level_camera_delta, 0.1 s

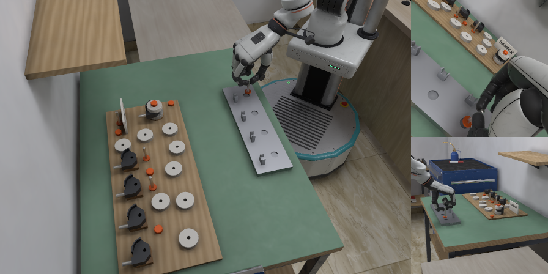R 139 759 874, -9 100 -3, -91 -9 -41, 0, tips 25 52 155, 26 79 157, 9 62 102, -14 58 91, -30 56 82. Base. Camera 827, -1 77 64, 100 1 0

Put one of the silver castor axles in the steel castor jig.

R498510499t499500500i500498499m500501501r500500500l500500501
